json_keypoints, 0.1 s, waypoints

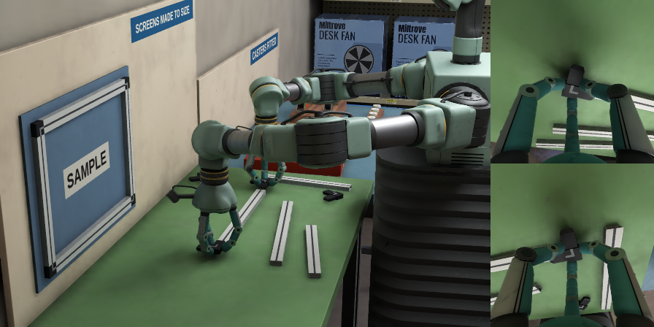R 507 -128 875, 1 0 -100, -76 -65 0, 25, tips 0 -21 146, 18 10 146, -18 10 145. L 556 308 876, 0 0 -100, 64 -77 0, 25, tips 0 20 146, 18 -10 146, -18 -11 146. Base. Camera 241 1811 1581, 15 -93 -32, -99 -16 0
{"right": {"points": [506.4, -127.1, 994.8, 524.4, -112.9, 874.9, 489.7, -142.2, 874.8], "thumb": [0.0, -21.3, 145.7], "index": [17.7, 9.8, 145.6], "middle": [-18.0, 9.9, 145.4]}, "left": {"points": [555.6, 307.9, 995.6, 570.5, 290.6, 875.7, 541.6, 325.5, 875.6], "thumb": [0.0, 20.2, 146.1], "index": [18.3, -10.1, 146.2], "middle": [-17.9, -10.7, 145.9]}, "base": [0.0, 0.0, 0.000]}

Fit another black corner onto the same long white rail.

{"right": {"points": [505.5, -127.6, 983.1, 518.7, -117.8, 863.2, 494.8, -138.0, 863.0], "thumb": [0.0, -13.5, 142.6], "index": [9.3, 5.3, 142.5], "middle": [-10.9, 4.2, 141.7]}, "left": {"points": [555.3, 307.5, 984.8, 566.1, 296.1, 864.9, 546.5, 319.5, 864.8], "thumb": [0.0, 11.3, 142.2], "index": [8.0, -3.1, 141.2], "middle": [-8.9, -3.7, 141.9]}, "base": [0.5, 0.3, 0.000]}
